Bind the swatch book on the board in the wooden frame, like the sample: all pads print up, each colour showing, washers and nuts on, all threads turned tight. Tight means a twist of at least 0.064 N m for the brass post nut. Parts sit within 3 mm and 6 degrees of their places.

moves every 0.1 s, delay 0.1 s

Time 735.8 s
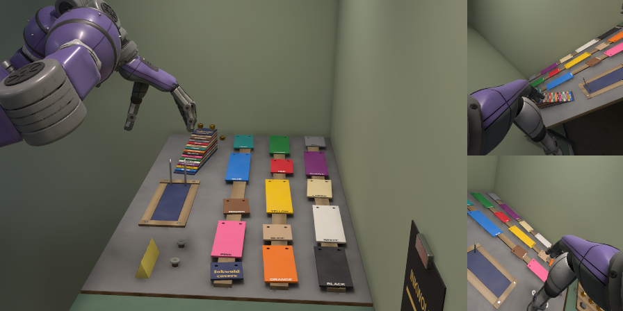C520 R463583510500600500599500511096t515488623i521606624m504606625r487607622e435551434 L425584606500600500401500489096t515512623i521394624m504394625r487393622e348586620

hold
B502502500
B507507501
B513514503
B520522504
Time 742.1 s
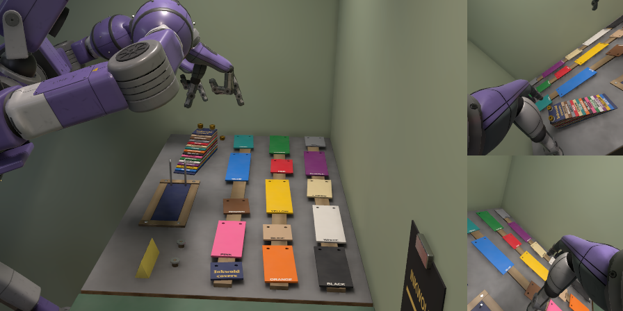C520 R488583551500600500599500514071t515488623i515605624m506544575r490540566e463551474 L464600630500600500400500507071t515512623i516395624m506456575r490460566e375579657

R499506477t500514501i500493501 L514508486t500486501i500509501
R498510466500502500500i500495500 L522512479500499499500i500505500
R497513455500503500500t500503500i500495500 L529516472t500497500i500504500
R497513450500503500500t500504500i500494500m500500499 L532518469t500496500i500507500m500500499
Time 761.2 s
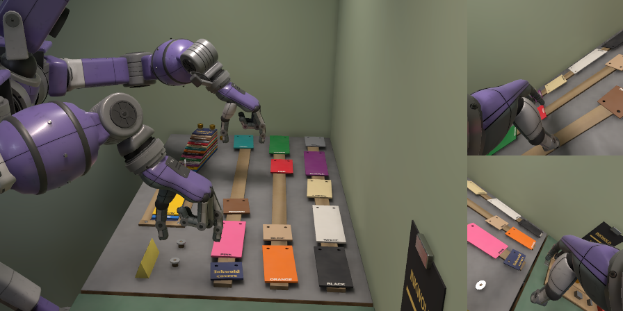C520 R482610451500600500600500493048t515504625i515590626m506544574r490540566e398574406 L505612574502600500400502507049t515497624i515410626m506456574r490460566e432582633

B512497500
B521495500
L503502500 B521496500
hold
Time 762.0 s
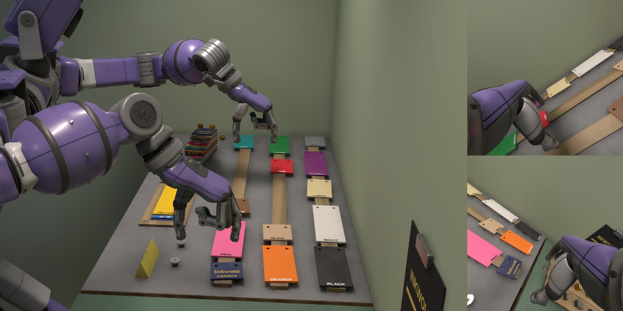C520 R488610450500600500600500493048t515504625i515590626m506544574r490540566e405574406 L511611574502600500400502507049t515497624i515410626m506456574r490460566e439582632

hold
hold
hold
hold
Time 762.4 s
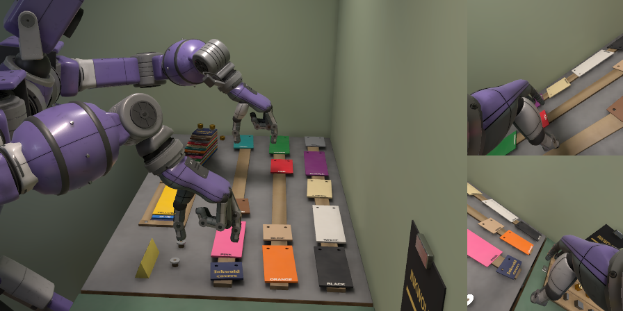C520 R489610450500600500600500493048t515504625i515590626m506544574r490540566e405574406 L512612574502600500400502507049t515497624i515410626m506456574r490460566e439582632

L506501503
L512501508
L523502515
L533504521
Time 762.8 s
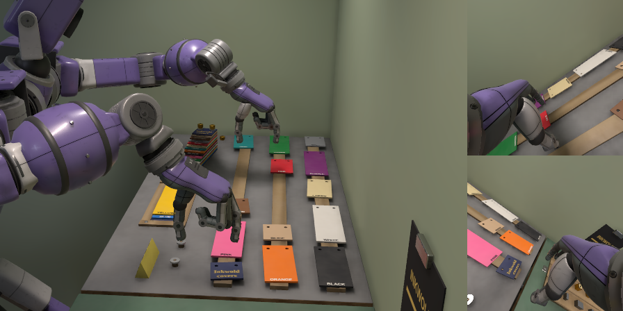C520 R489610450500600500600500493048t515504625i515590626m506544574r490540566e405574406 L514612576502600500400502507049t515497624i515410626m506456574r490460566e440582632

L541506526
L544507528
L545511529
L545516529e516499478
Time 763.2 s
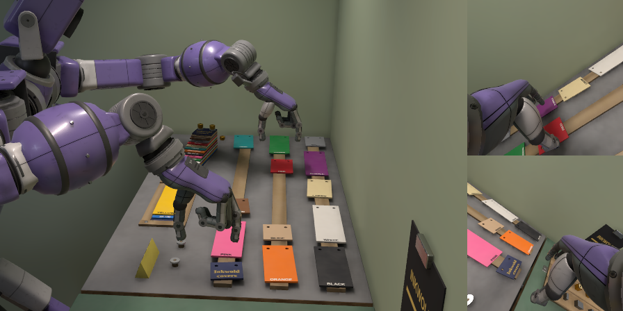C520 R489610450500600500600500493048t515504625i515590626m506544574r490540566e405574406 L530614586501600500400501508049t515497624i515410626m506456574r490460566e444583627

L542522526
L539526524
L529530519
L520529513
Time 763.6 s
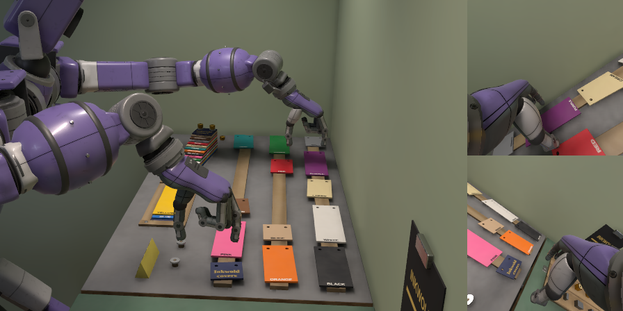C520 R489610450500600500600500493048t515504625i515590626m506544574r490540566e405574406 L548623597501600500400501508049t515497624i515410626m506456574r490460566e451583615

L511523507
L504515502
L501507501
hold
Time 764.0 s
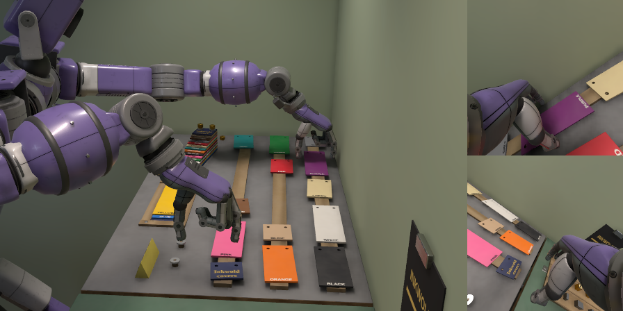C520 R489610450500600500600500493048t515504625i515590626m506544574r490540566e405574406 L553633601501600500400501507049t515497624i515410626m506456574r490460566e455585607

hold
hold
hold
L500506499500501500500t500497500i500502500
L500512498t500495500i500504500
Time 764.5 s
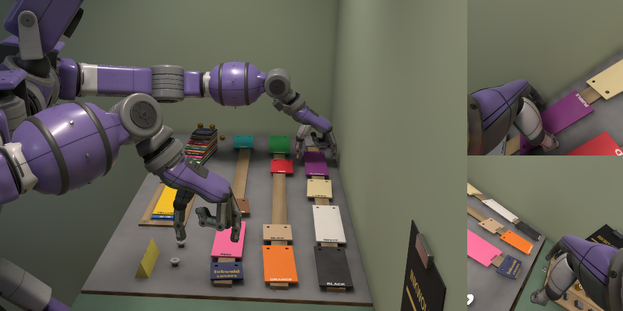C520 R489610450500600500600500493048t515504625i515590626m506544574r490540566e405574406 L554633601502600500400502507049t515497624i515410626m506456574r490460566e455586607

L500510499
L500503500t500495500i501504500
Lt500496500i501504500
Lt500496500i500504500
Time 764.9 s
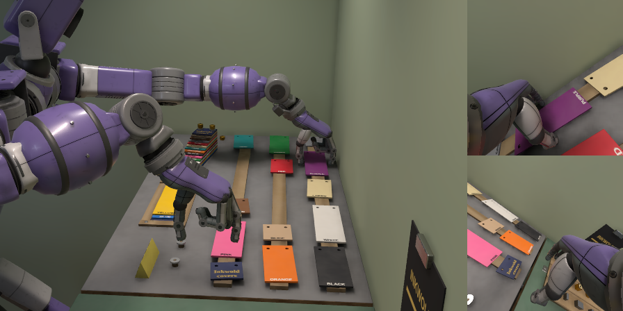C520 R489610450500600500600500493048t515504625i515590626m506544574r490540566e405574406 L554636600502600500400502508042t515492624i515414625m506456574r490460566e455587607

Lt500496500i500505500
L500499500t500496500i500505500
L500494500t500501500i500501500
L498486499t500497500i500504500m500500499
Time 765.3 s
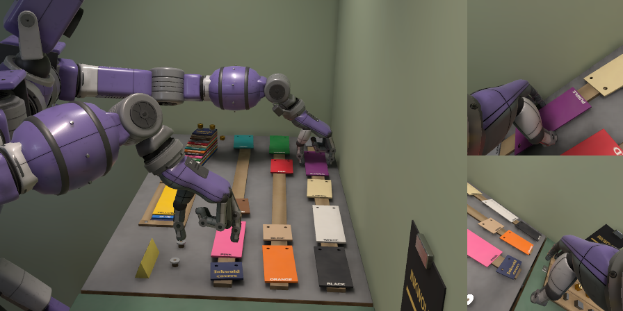C520 R489610450500600500600500493048t515504625i515590626m506544574r490540566e405574406 L553636600502600500400502508036t515489624i515418626m506456574r490460566e455587607

L492475494t501491499i501509499m500500497r500500497
L484466489t501486499i501512499
L475462483500501500500m500500497e485489532
L468465478t501485499i501514499m500500497r500500497e484489531
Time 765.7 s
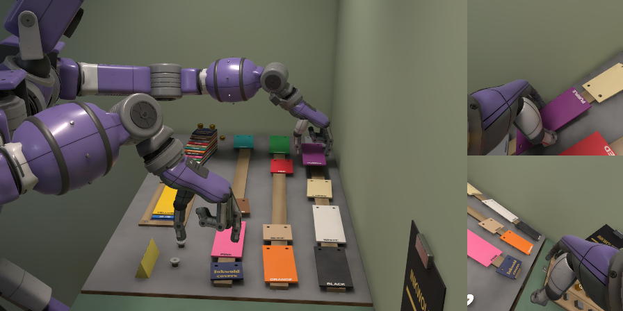C520 R489610450500600500600500493048t515504625i515590626m506544574r490540566e405574406 L550627598502600500400502508035t515488624i515419625m506456572r490460564e452585613

L462474474m500500497e484493527
L458481471500501501500t501486498i501514498m500500497r500500497e483498524
L456491470m500500497r500499497e485499520
L455497469499501501500
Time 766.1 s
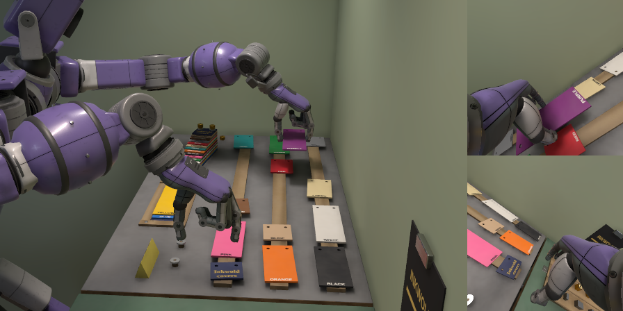C520 R489610450500600500600500493048t515504625i515590626m506544574r490540566e405574406 L535615587503600501400502509034t515487625i515419626m506456569r490460561e445582625

L455499469499501501500m500500497r500499497
L454500468
L455500468500501501500m500500497r500499498
L455500468
